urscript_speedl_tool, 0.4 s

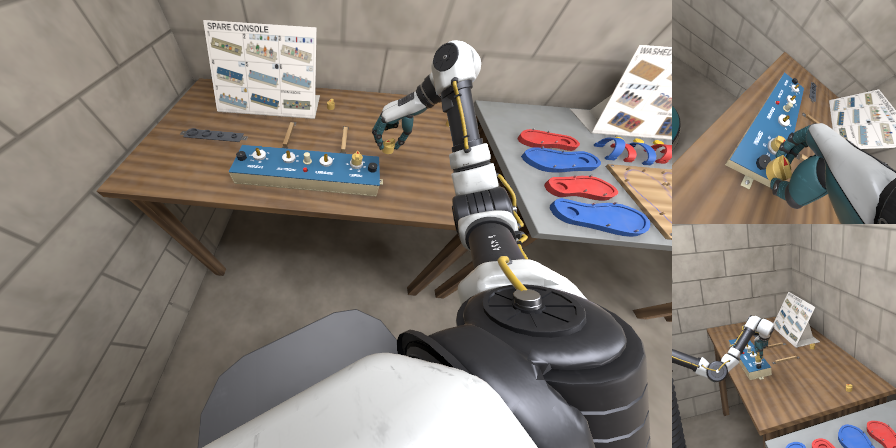R 165 402 543, 0 100 0, -99 0 17, 25, tips 15 27 124, 24 67 125, 6 67 125, -10 43 56, -22 42 51. Base. Head -25 52. Camera 554, 3 83 55, 100 -3 0

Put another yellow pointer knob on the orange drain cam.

speedl(in_tool([0.000, 0.044, -0.001, 0.00, 0.01, 0.52]), a=5)
rq_move(228)
set_thumb([0.000, 0.000, 0.000])
set_index([0.000, 0.000, 0.000])
set_middle([0.000, 0.000, 0.000])
set_ring([0.000, 0.000, 0.000])
set_little([0.000, 0.000, 0.000])
set_base([0.000, 0.000, -0.002])
set_head([0.00, 0.00])
